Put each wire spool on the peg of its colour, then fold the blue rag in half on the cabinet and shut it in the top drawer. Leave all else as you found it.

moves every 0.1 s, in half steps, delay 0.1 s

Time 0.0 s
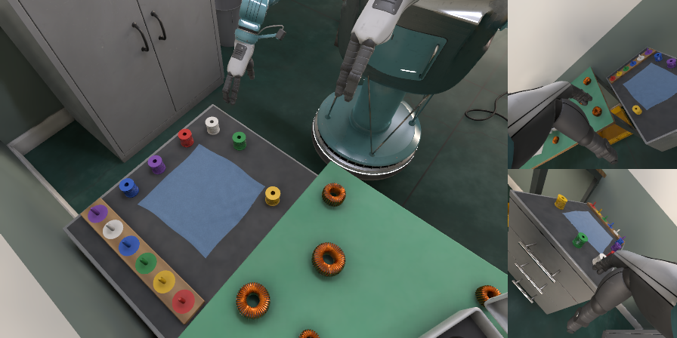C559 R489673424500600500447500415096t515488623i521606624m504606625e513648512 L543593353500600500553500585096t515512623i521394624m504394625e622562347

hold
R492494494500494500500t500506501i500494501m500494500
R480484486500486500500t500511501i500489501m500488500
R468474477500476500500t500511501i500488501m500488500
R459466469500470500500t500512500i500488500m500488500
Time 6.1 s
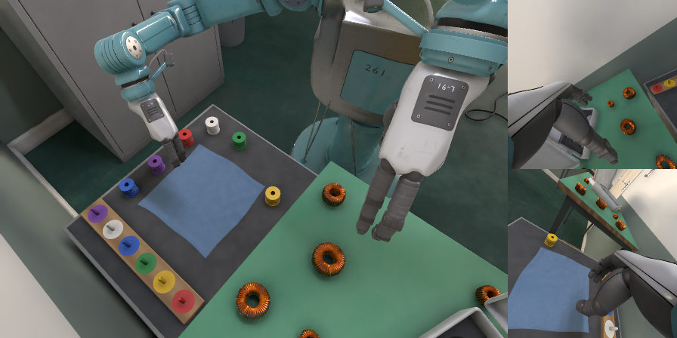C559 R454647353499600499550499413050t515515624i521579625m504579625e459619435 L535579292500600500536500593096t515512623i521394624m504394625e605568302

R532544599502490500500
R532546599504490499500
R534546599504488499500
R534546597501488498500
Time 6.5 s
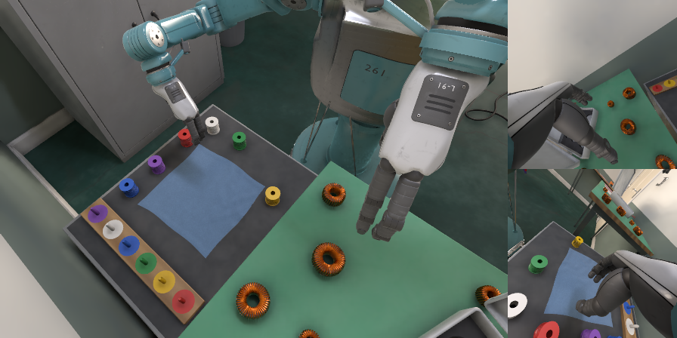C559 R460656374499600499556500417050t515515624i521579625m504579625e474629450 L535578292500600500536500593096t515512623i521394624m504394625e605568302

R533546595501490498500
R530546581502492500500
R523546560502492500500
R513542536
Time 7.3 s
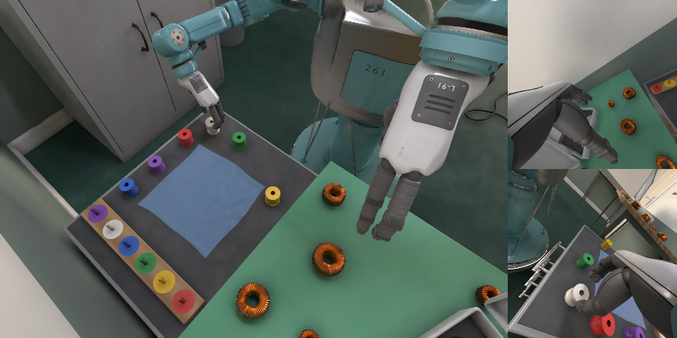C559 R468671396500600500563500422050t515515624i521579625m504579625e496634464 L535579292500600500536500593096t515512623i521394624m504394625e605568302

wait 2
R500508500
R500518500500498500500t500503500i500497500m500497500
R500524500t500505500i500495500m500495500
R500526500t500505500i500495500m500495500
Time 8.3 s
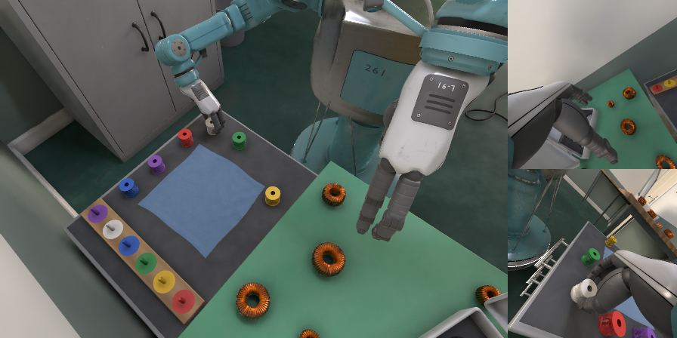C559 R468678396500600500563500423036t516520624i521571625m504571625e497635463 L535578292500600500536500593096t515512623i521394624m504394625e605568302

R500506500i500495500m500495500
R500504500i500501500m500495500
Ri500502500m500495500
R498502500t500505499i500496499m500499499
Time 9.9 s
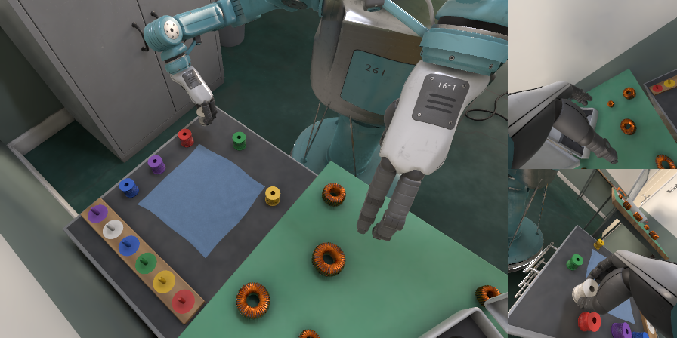C559 R464663390500600500558500419030t515520624i521565625m504565625e491632462 L535578292500600500536500593096t515512623i521394624m504394625e605568302

R438494414500528500500e439502443
R438498412500528500500
R436500413498528500500
R436500413498528500500
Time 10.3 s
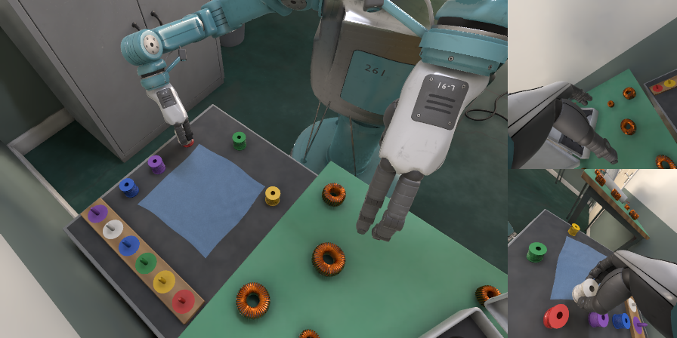C559 R451662372500600501541501409030t515521624i522565625m505565625e477632451 L535578292500600500536500593096t515512623i521394624m504394625e605568302

R435500411498528500500
R435498411499528502500
R435498411499528502500
R438500412498528500500
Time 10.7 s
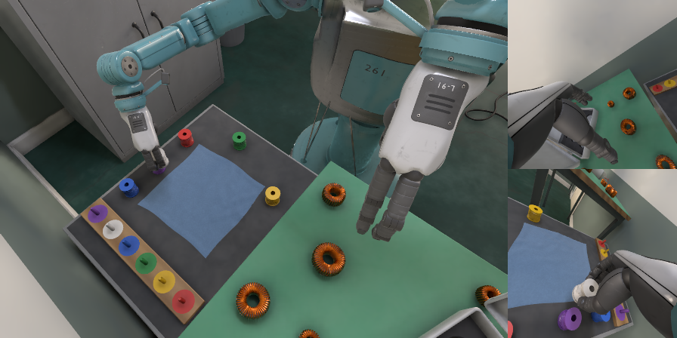C559 R437661354500600500522500402030t515521624i522565625m505566625e466628437 L535578292500600500536500593096t515512623i521394624m504394625e605568302

R437500410498528500500e473494414
R437500410500528502500e481498406
R437500410500528502500
R438500412499528502500
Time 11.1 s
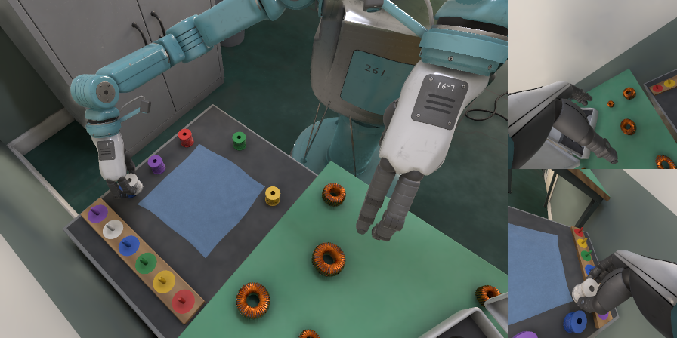C559 R424661335501600501502501400030t515521624i522565625m505566625e460626419 L535578292500600500536500593096t515512623i521394624m504394625e605568302

R440502414498526500500
R452506429498522500500
R466510446499516502500
R482516469
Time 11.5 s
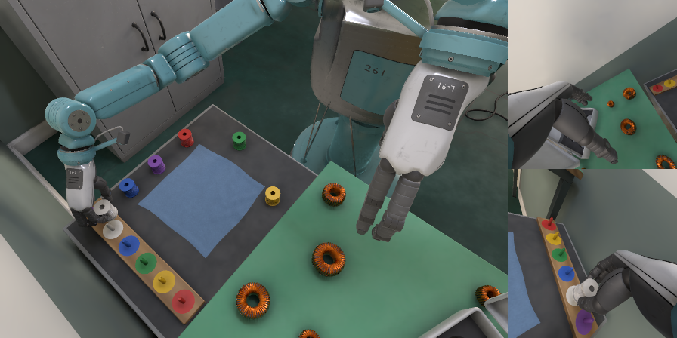C559 R412662319501600500484500401030t515521624i522565625m505566625e459623399 L535579292500600500536500593096t515512623i521394624m504394625e605568302

R492520485500504502500
R499516494t502517496i498490497m500495498
R500506498t502514498i499491498m500496499
hold
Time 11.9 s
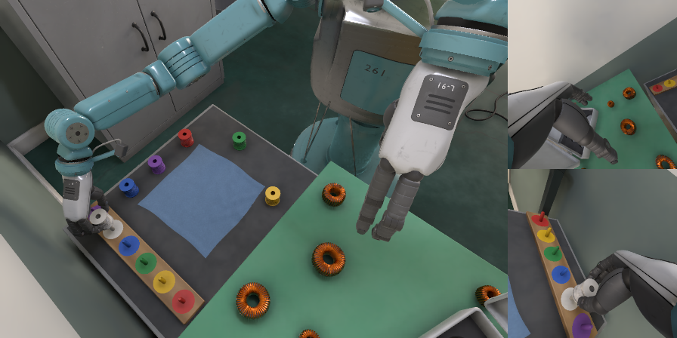C559 R410665316500600500481500402030t516521624i521565625m504566625e460622393 L535578292500600500536500593096t515512623i521394624m504394625e605568302

Rt501514497
hold
hold
R500504498
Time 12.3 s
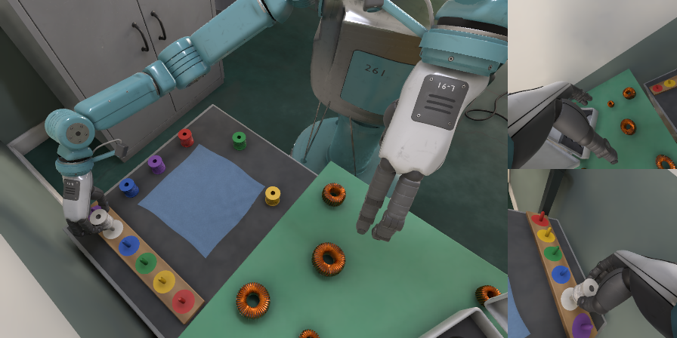C559 R410665316500600500481500402030t516521624i522566626m504566625e460622393 L535578292500600500536500593096t515512623i521394624m504394625e605568302

R500508498
R500510498
R500512500
R500514500
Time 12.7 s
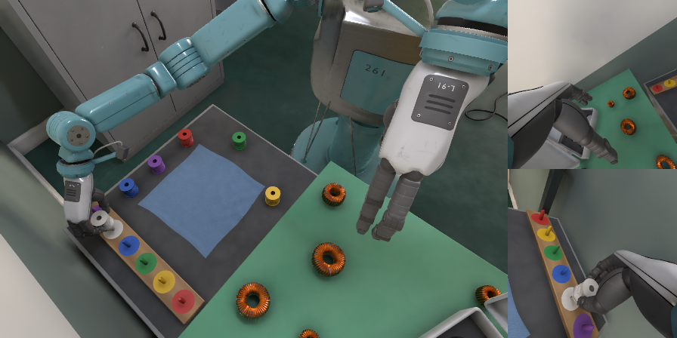C559 R410667316500600500481500402030t516521624i522566626m504566625e460622393 L535578292500600500536500593096t515512623i521394624m504394625e605568302

R500516500
R500522500
R500530500
R500530500
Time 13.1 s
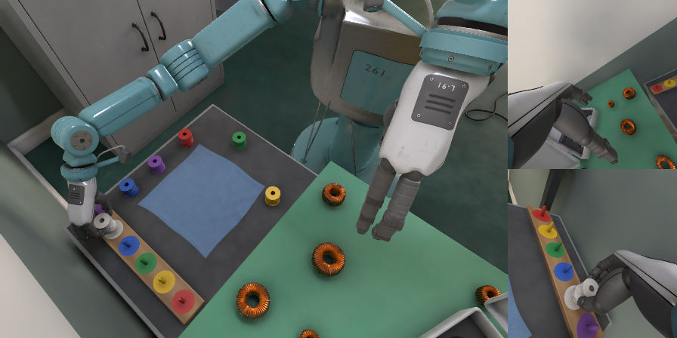C559 R410671316500600500481500402030t516521624i522566626m504566625e461623392 L535578292500600500536500593096t515512623i521394624m504394625e605568302

R500526500t500510498i499493498m500496499
R500516500t500503500i500497500m500499500
R500508500t500499500i500501500m500501500
Rt500499500i500501500
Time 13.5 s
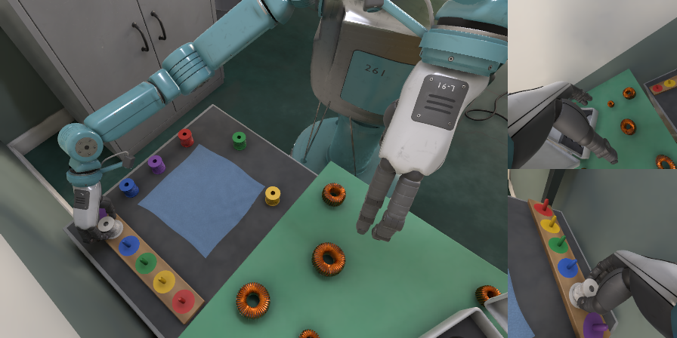C559 R410675316500600500481500402032t516520625i522566626m504566626e462624391 L535578292500600500536500593096t515512623i521394624m504394625e605568302

Rt500499500i500502500m500502500
Rt500498500i500503500m500503500
Rt500495500i500507500m500507500
Rt500492500i500512500m500511500
Rt500496500
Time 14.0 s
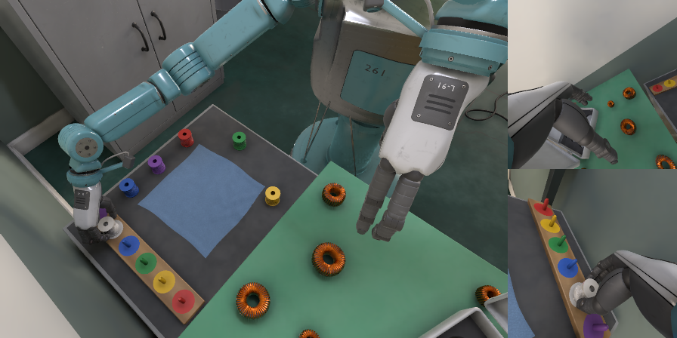C559 R410676316500600500481500402039t516517625i522570626m504570626e462625391 L535578292500600500536500593096t515512623i521394624m504394625e605568302

Rt499500500i499505500
hold
R500486500
R500466502t500501500
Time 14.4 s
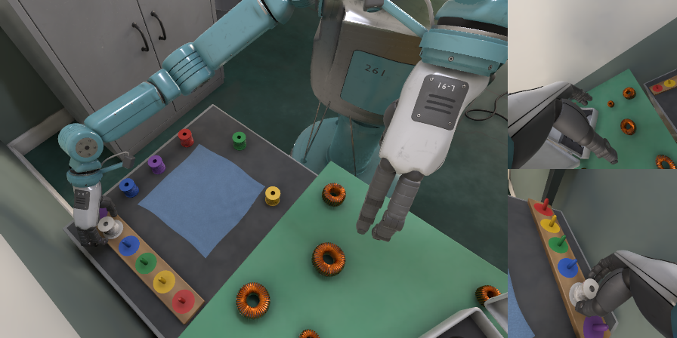C559 R410676316500600500481500402051t515513625i521579626m504579626e462625391 L535578292500600500536500593096t515512623i521394624m504394625e605568302

R507452519500502500500
R519450545500504500500
R532464571500508500500
R540486589500510500500
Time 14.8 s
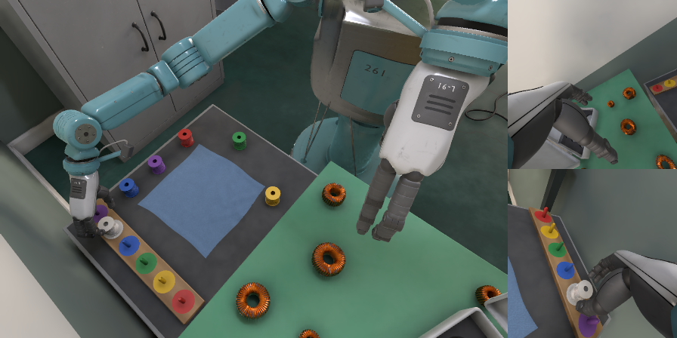C559 R412667320500600500479500402050t515514625i521579626m504579626e460625399 L535579292500600500536500593096t515512623i521394624m504394625e605568302

R544500598500510498500
R547502600500510498500
R547502600500510498500e529506612
R545502600501510498500e541512601
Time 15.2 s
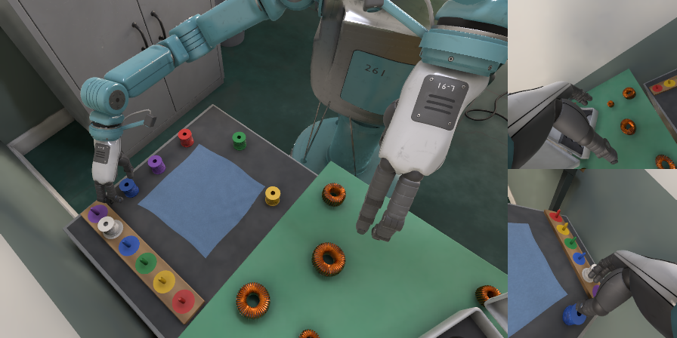C559 R421665340499600500472499404050t515514625i521579626m504579626e461627425 L535578292500600500536500593096t515512623i521394624m504394625e605568302

R539508591501510498500
R533516576502510500500
R521524553
R510530526
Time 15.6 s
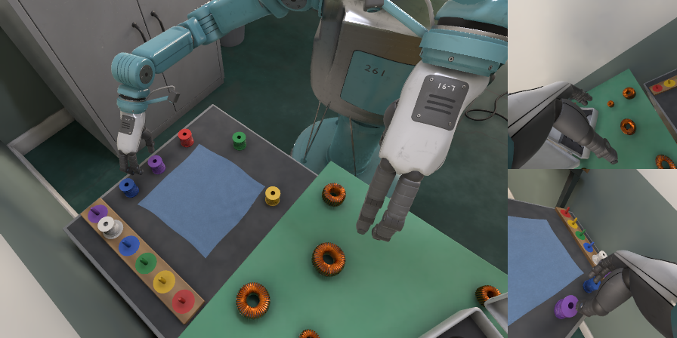C559 R429667359500600500466500406050t515514625i521579626m504579626e471631443 L535578292500600500536500593096t515512623i521394624m504394625e605568302

R502526510
hold
hold
hold
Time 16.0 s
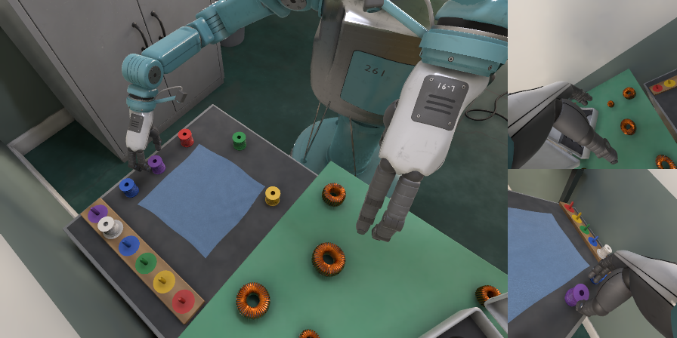C559 R431671362500600500465500406050t515514625i521579626m504579626e474632446 L535579292500600500536500593096t515512623i521394624m504394625e605568302

hold
R500510500
R502520500t500503500i500496500m500497500
R502526500t500505500i500493500m500494500
R500526500t500505500i500493499
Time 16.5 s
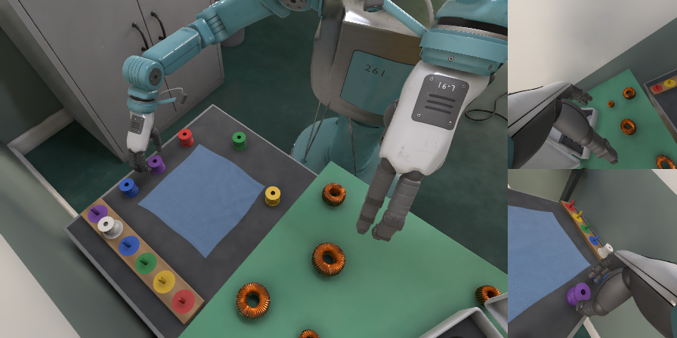C559 R431673362500600500465500406049t515515625i521579626m504579626e475633446 L535578292500600500536500593096t515512623i521394624m504394625e605568302

R500524500t500505500i500492499m500494500
R500520500t500504500i500493500m500494500
R500514500t500504500m500494500
R500510500t500499500i501500500m500494500
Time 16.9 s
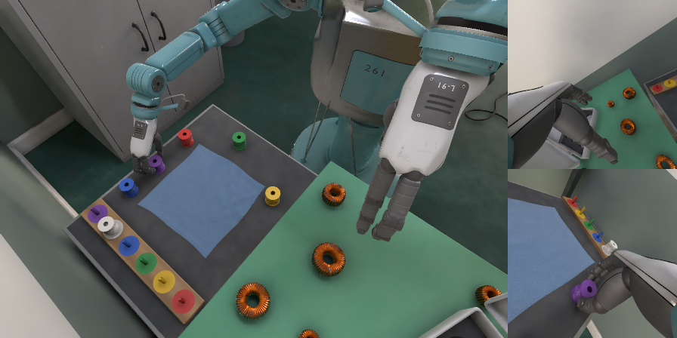C559 R431678362500600500465500406035t515520625i521569625m504571626e476634446 L535578292500600500536500593096t515512623i521394624m504394625e605568302

Rm500494500
R500504500t500505499i500495499m500499499
Rt501514497i499490498m500498498
R500504500t501515497
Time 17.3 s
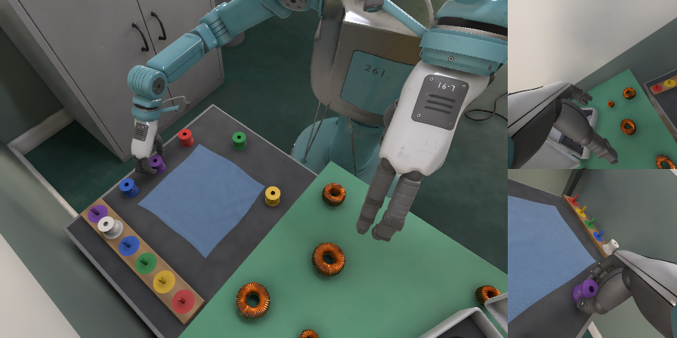C559 R431679362500600500465500406033t515519625i522568625m504566626e476635445 L535578292500600500536500593096t515512623i521394624m504394625e605568302

Rt501515497i499491498m500496499
R500502500t501515497i500490498
Rt501517497i500489497m500495499
Rt501519495i500488496m500495498
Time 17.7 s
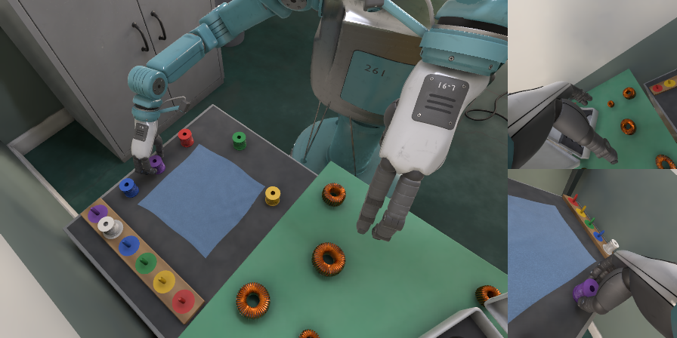C559 R431680362500600500465500406030t515521624i521566626m504567625e476635445 L535578292500600500536500593096t515512623i521394624m504394625e605568302

R500498500t501521495i499487496m500494498
R500482500
R500460500
R497436497
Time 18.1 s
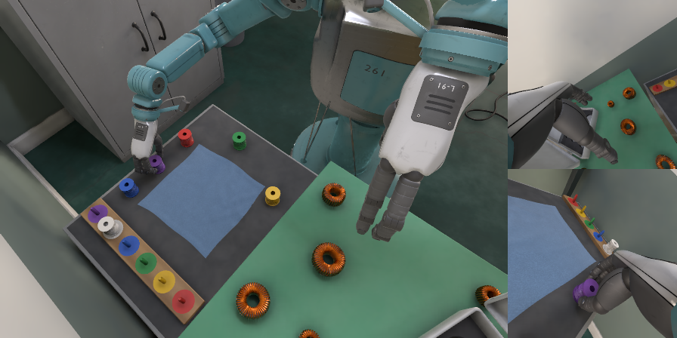C559 R431678362500600500465500406030t515522624i522566625m504567625e476635446 L535579292500600500536500593096t515512623i521394624m504394625e605568302

R492426492
R472436470
R452456448
R438478433
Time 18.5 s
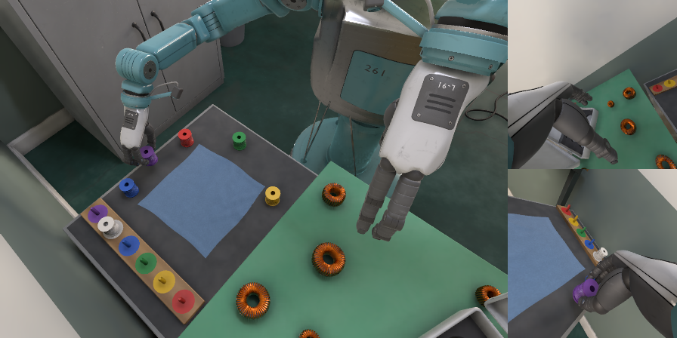C559 R428665359500600500465500406030t515522624i521566625m504567625e470629444 L535578292500600500536500593096t515512623i521394624m504394625e605568302

R433490426
R428496425e461482409
R426498425
R430500424498500500500
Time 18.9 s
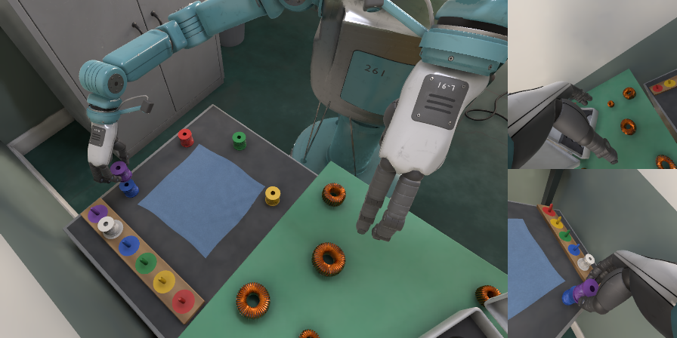C559 R415662345500600501465501406030t515522624i521566625m504567625e459623427 L535578292500600500536500593096t515512623i521394624m504394625e605568302

R433500428
R448504440
R464508455
R481516474
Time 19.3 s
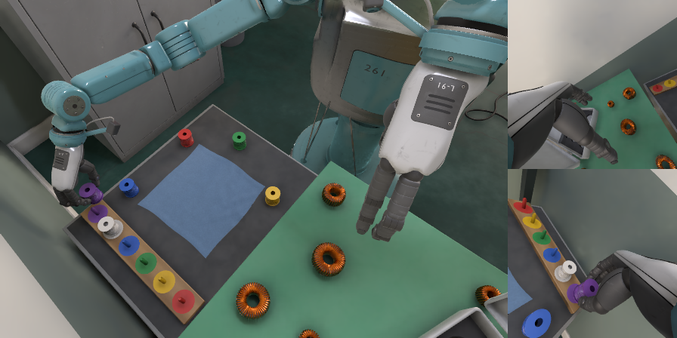C559 R401662331501600500464501407030t515522624i521566625m504567625e456620405 L535579292500600500536500593096t515512623i521394624m504394625e605568302

R493520487
R497514497
R500506498
hold
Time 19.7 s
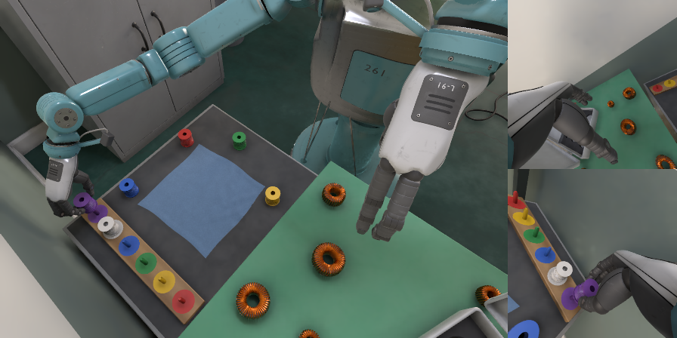C559 R398665327500600500465500406030t515522624i521566625m504567625e457619398 L535578292500600500536500593096t515512623i521394624m504394625e605568302

hold
hold
R502502500
R501506498
R500512498
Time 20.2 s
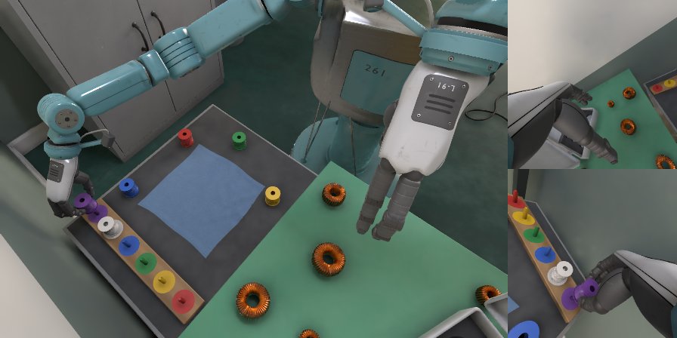C559 R398665327500600500465500406030t515522624i521566625m504567625e457620398 L535578292500600500536500593096t515512623i521394624m504394625e605568302

R500514500
R500512500
R500514500
R500522500
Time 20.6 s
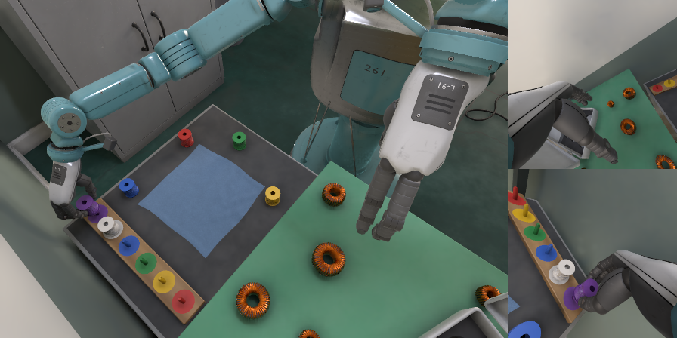C559 R398668327500600500465500406030t515522624i521566625m504567625e457620398 L535578292500600500536500593096t515512623i521394624m504394625e605568302

R500530500
R500530500
R500526500t502516497i499490497m501496499
R500516500t501505499i500496499m500498499
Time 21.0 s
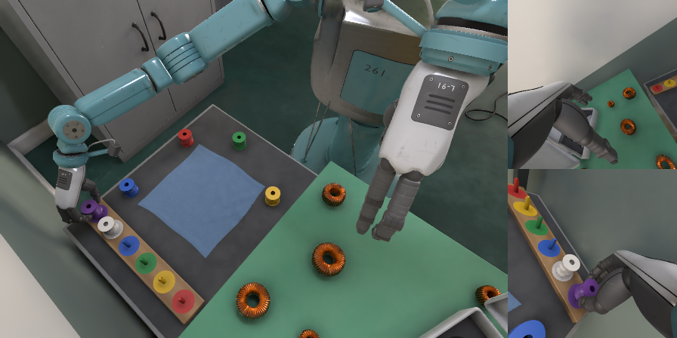C559 R398674327500600500465500406030t515522624i521566625m504567625e458622396 L535579292500600500536500593096t515512623i521394624m504394625e605568302

R500508500t500499500i500501500m500501500
Rt500499500i500501500
Rt500499500i500502500m500502500
Rt500498500i500502500m500503500
Rt500495500i500507500m500507500
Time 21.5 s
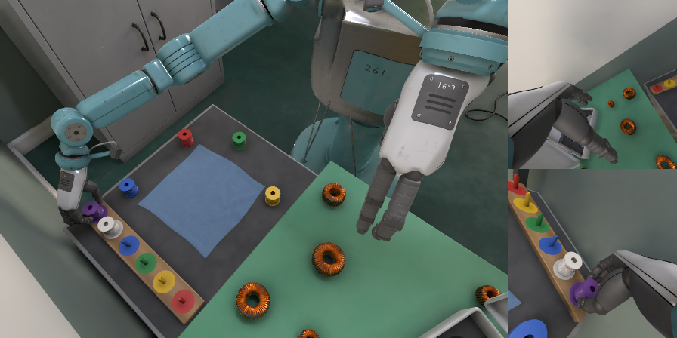C559 R398676327500600500465500406034t515519624i521568626m504569625e459622395 L535578292500600500536500593096t515512623i521394624m504394625e605568302

Rt500492500i500511500m500510500
R500498500t500495500
R500482500t500499500
R502462501
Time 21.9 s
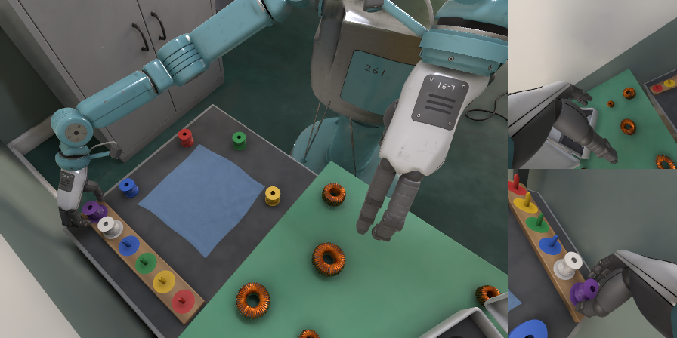C559 R398675327500600500465500406051t515513624i522579626m504578625e459622395 L535579292500600500536500593096t515512623i521394624m504394625e605568302

R516450517
R534452537
R551470558
R564490567
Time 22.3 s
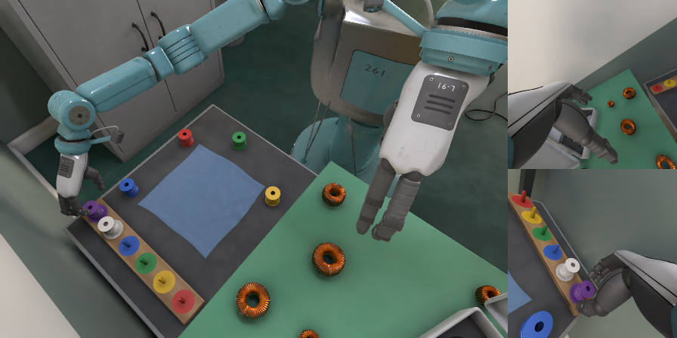C559 R403666332500600500464500407050t515514624i522579626m504579625e457622405 L535578292500600500536500593096t515512623i521394624m504394625e605568302

R562508561
R549520550
R528528530
R512528514
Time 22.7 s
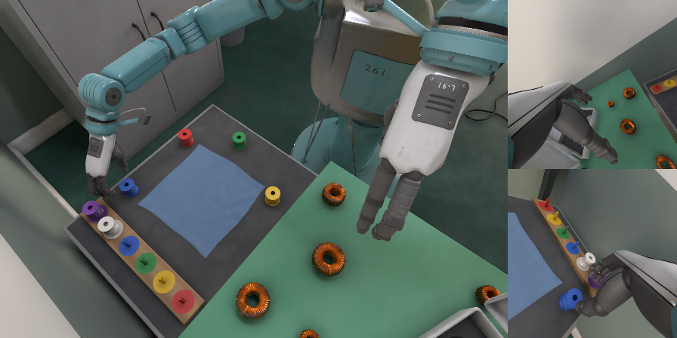C559 R414668344500600500465500406050t515514624i522579626m504579625e460624426 L535578292500600500536500593096t515512623i521394624m504394625e605568302

R505520503
hold
R500502500
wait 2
R500510500
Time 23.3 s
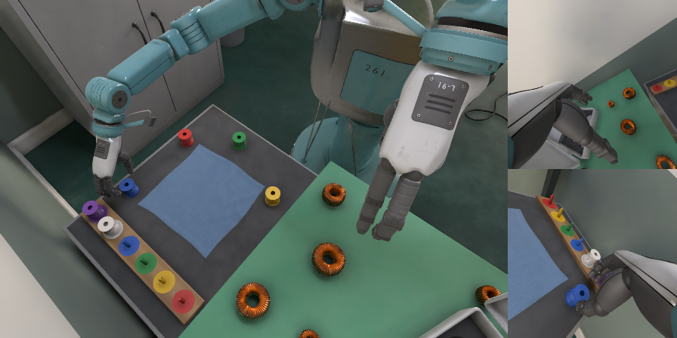C559 R415671344500600500465500406050t515514624i522579626m504579625e461626427 L535578292500600500536500593096t515512623i521394624m504394625e605568302

R500518500t500504500i500497500m500497500
R500524500t500506500i500495500m500495500
R500526502t500506500i500495500m500495500
R500524502t500505500i500494500m500495500
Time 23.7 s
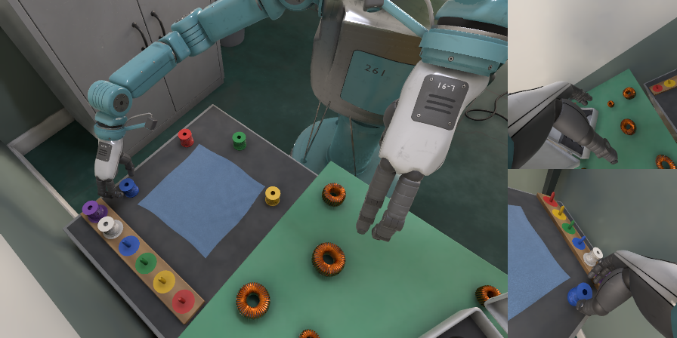C559 R415674344500600500465500406045t515517624i522577626m504577625e462627427 L535578292500600500536500593096t515512623i521394624m504394625e605568302

R500520500t500504500i500494500m500495500
R500516500t500499500i500494500m500495500
R500510500i500494500m500495500
R500506500i500499500m500495500
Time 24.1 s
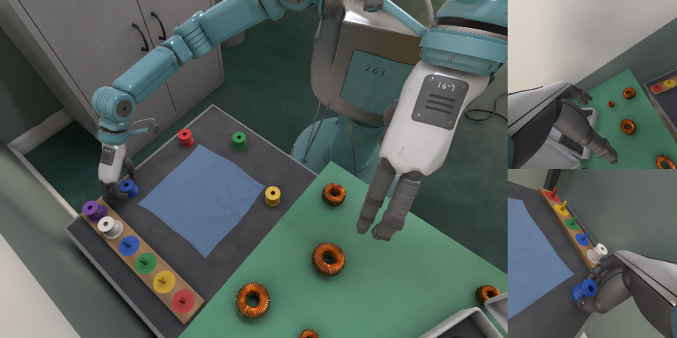C559 R415679345500600500465500406035t515521625i522570626m504570625e463629427 L535578292500600500536500593096t515512623i521394624m504394625e605568302

Rm500495500
R500504500m500498500
Rt501508499i499493499m500499499
Rt501513498i499490498m500497499
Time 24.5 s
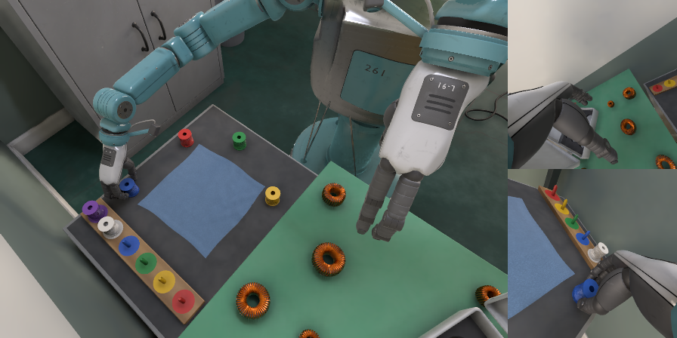C559 R415680344500600500465500406034t515518625i522569626m504566626e463629426 L535578292500600500536500593096t515512623i521394624m504394625e605568302

Rt501510499i499493499m500498499
Rt501511498i500493498m501497499
Rt501513498i500491498m501497499
R500496500t501514497i500490497m500496498
